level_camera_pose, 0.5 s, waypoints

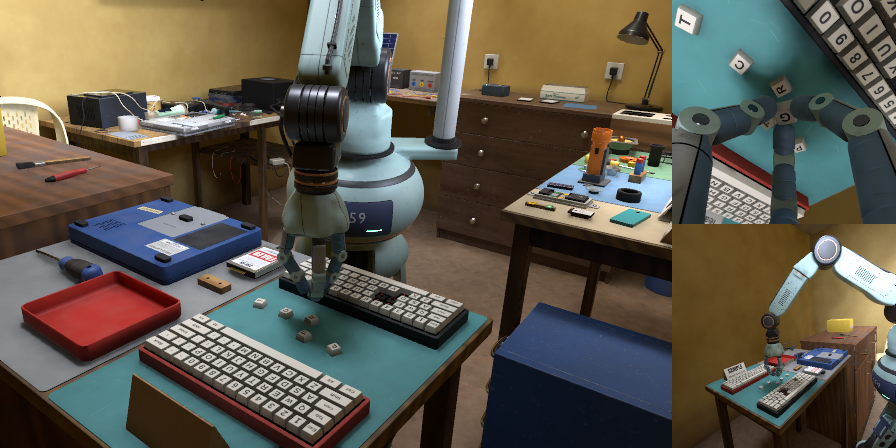R -21 375 732, 0 100 0, 93 0 -36, 13, tips 0 -15 146, 13 7 147, -13 7 146. Base. Camera 1257, 1 35 94, 100 -3 0
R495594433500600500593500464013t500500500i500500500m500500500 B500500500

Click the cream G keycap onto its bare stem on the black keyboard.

R515594443500600500538500407000t500503498i496497498m503497498 B499501500
